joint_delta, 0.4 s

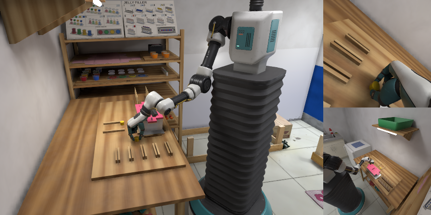R joints 24 0 62 -24 -56 41, 569 -282 32, 0 0 -100, 84 -54 0, 8, tips 15 29 124, 16 60 125, 6 44 68, -10 40 60, -21 40 54. Torso joints 455. Base. Camera 1171 526 630, -64 -66 -39, -71 70 -2

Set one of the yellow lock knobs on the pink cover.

R499500518504485492492t501515496i502484494m500500496r500501497l500501497 B500500500
